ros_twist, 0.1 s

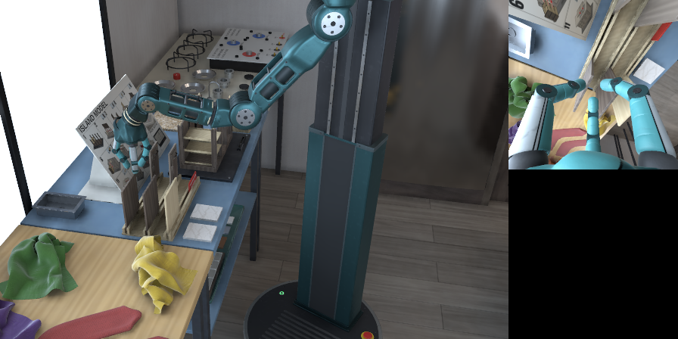R 411 -434 190, -1 0 -100, -34 94 0, 27, tips 0 -22 153, 19 11 152, -19 11 152. Base. Camera 1406 690 1120, -69 -48 -54, -58 82 1

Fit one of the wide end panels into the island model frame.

twist: {linear: {x: 0.107, y: 0.044, z: -0.010}, angular: {x: -0.01, y: 0.03, z: 0.21}}
gripper: {position: 0.027}
thumb: {thumb_x: 0.000, thumb_y: 0.000, thumb_z: 0.000}
index: {index_x: 0.000, index_y: 0.000, index_z: 0.000}
middle: {middle_x: 0.000, middle_y: 0.000, middle_z: 0.000}
cmd_vel: {linear: {x: 0.000, y: 0.000}, angular: {z: 0.00}}
